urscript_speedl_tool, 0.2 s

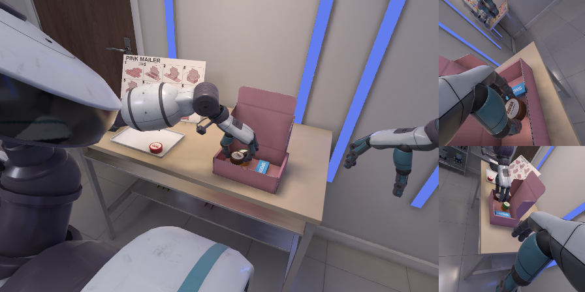R 427 438 506, -1 100 0, -58 0 82, 110, tips 21 -8 153, 30 123 154, 6 123 155. L 88 555 728, 2 98 22, -99 -1 12, 43, tips 21 -24 153, 30 -90 154, 6 -86 154. Base. Camera 1445, 2 58 82, 100 -4 0

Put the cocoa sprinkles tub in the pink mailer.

speedl(in_tool([0.000, 0.000, 0.000, 0.00, 0.00, 0.00]), a=5) # right
rq_move(20) # right
set_thumb([0.000, 0.000, 0.000]) # right
set_index([0.000, 0.000, 0.000]) # right
set_middle([0.000, 0.000, 0.000]) # right
speedl(in_tool([-0.017, -0.026, 0.180, 0.00, 0.00, 0.00]), a=5) # left
rq_move(194) # left
set_thumb([0.000, 0.000, 0.000]) # left
set_index([0.000, 0.000, 0.000]) # left
set_middle([0.000, 0.000, 0.000]) # left
set_base([0.000, 0.000, 0.00])
